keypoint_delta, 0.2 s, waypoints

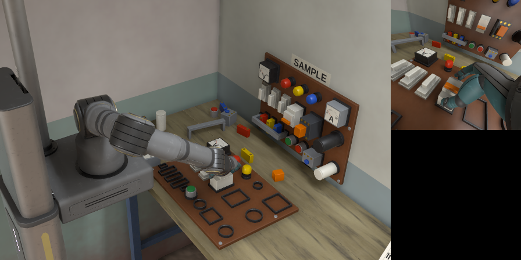R 83 1014 1269, -27 87 41, 84 0 54, 62, tips 14 6 104, 17 81 107, 3 80 105. Base. Camera 1081, 0 56 83, 100 0 0

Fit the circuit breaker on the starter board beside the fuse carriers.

R501469510490500495508500506t500491500i500505499m500506500 B500500500
